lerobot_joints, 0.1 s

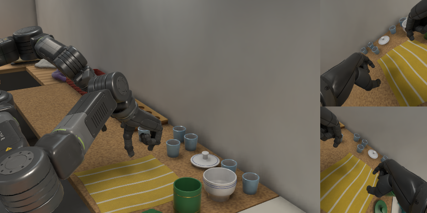R joints 107 110 -78 136 -98 71 -138, 351 -412 126, 2 11 -99, 98 -20 0, 27, tips 15 18 124, 15 76 125, 6 44 74, -10 40 66, -22 39 59. L joints 113 -13 -88 91 66 -80 88, 402 -243 126, -4 -9 -100, -93 37 0, 26, tips 15 -18 124, 15 -75 125, 6 -43 75, -10 -40 66, -22 -39 59. Torso joints 165. Base. Camera -304 -1100 602, 68 64 -35, 69 -73 0
{"right_j1.pos": 106.6, "right_j2.pos": 110.2, "right_j3.pos": -78.4, "right_j4.pos": 135.8, "right_j5.pos": -98.0, "right_j6.pos": 70.6, "right_j7.pos": -138.5, "right_grip.pos": 28, "right_thumb_x.pos": 14.9, "right_thumb_y.pos": 18.2, "right_thumb_z.pos": 124.1, "right_index_x.pos": 15.1, "right_index_y.pos": 75.5, "right_index_z.pos": 125.0, "right_middle_x.pos": 6.2, "right_middle_y.pos": 44.0, "right_middle_z.pos": 73.9, "right_ring_x.pos": -9.6, "right_ring_y.pos": 40.2, "right_ring_z.pos": 65.9, "right_little_x.pos": -21.7, "right_little_y.pos": 39.4, "right_little_z.pos": 59.3, "left_j1.pos": 113.4, "left_j2.pos": -13.2, "left_j3.pos": -88.0, "left_j4.pos": 90.6, "left_j5.pos": 65.7, "left_j6.pos": -80.0, "left_j7.pos": 87.9, "left_grip.pos": 27, "left_thumb_x.pos": 15.2, "left_thumb_y.pos": -18.5, "left_thumb_z.pos": 124.2, "left_index_x.pos": 15.4, "left_index_y.pos": -75.3, "left_index_z.pos": 125.2, "left_middle_x.pos": 6.3, "left_middle_y.pos": -43.2, "left_middle_z.pos": 74.7, "left_ring_x.pos": -9.8, "left_ring_y.pos": -40.3, "left_ring_z.pos": 66.1, "left_little_x.pos": -21.6, "left_little_y.pos": -39.0, "left_little_z.pos": 59.3, "t1.pos": 164.6, "forward.pos": 0.0, "left.pos": 0.0, "turn_left.pos": 0.0}

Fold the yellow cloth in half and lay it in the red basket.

{"right_j1.pos": 106.0, "right_j2.pos": 115.1, "right_j3.pos": -79.8, "right_j4.pos": 133.8, "right_j5.pos": -96.2, "right_j6.pos": 67.7, "right_j7.pos": -145.4, "right_grip.pos": 28, "right_thumb_x.pos": 15.0, "right_thumb_y.pos": 17.5, "right_thumb_z.pos": 124.0, "right_index_x.pos": 15.1, "right_index_y.pos": 75.5, "right_index_z.pos": 124.9, "right_middle_x.pos": 6.2, "right_middle_y.pos": 43.9, "right_middle_z.pos": 74.0, "right_ring_x.pos": -9.7, "right_ring_y.pos": 40.3, "right_ring_z.pos": 65.3, "right_little_x.pos": -21.3, "right_little_y.pos": 39.5, "right_little_z.pos": 58.7, "left_j1.pos": 113.6, "left_j2.pos": -18.0, "left_j3.pos": -89.0, "left_j4.pos": 87.1, "left_j5.pos": 65.3, "left_j6.pos": -79.4, "left_j7.pos": 89.7, "left_grip.pos": 27, "left_thumb_x.pos": 15.3, "left_thumb_y.pos": -18.3, "left_thumb_z.pos": 124.2, "left_index_x.pos": 15.4, "left_index_y.pos": -75.3, "left_index_z.pos": 125.2, "left_middle_x.pos": 6.3, "left_middle_y.pos": -43.2, "left_middle_z.pos": 74.7, "left_ring_x.pos": -9.9, "left_ring_y.pos": -40.4, "left_ring_z.pos": 65.7, "left_little_x.pos": -21.1, "left_little_y.pos": -38.9, "left_little_z.pos": 59.1, "t1.pos": 165.0, "forward.pos": 0.0, "left.pos": 0.1, "turn_left.pos": 0.0}
